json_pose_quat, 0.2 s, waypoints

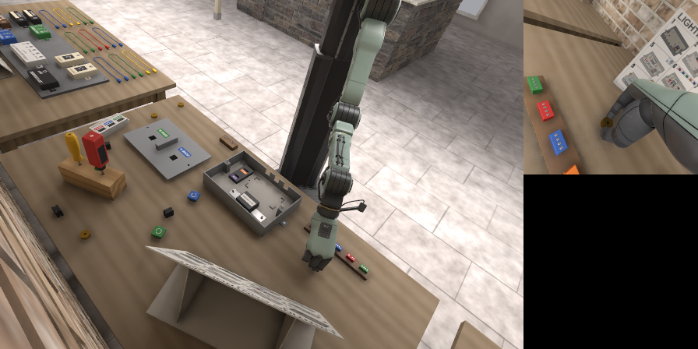R 796 -173 19, 0 0 -100, 97 -24 0, 9, tips 20 35 148, 21 74 150, 8 52 85, -13 48 75. Base. Camera 1249 -484 835, -69 13 -71, 1 99 17
{"arm": {"position": [0.796, -0.173, 0.019], "rotation": [0.002, 0.789, 0.615, 0.001], "gripper": 0.009, "thumb": [0.020, 0.035, 0.148], "index": [0.021, 0.074, 0.150], "middle": [0.008, 0.052, 0.085], "ring": [-0.013, 0.048, 0.075]}, "base": [0.000, 0.000, 0.000]}

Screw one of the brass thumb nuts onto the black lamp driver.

{"arm": {"rotation": [0.001, 0.788, 0.615, 0.000], "gripper": 0.000, "thumb": [0.021, 0.048, 0.145], "index": [0.023, 0.061, 0.146], "middle": [0.008, 0.052, 0.081], "ring": [-0.013, 0.048, 0.072]}}
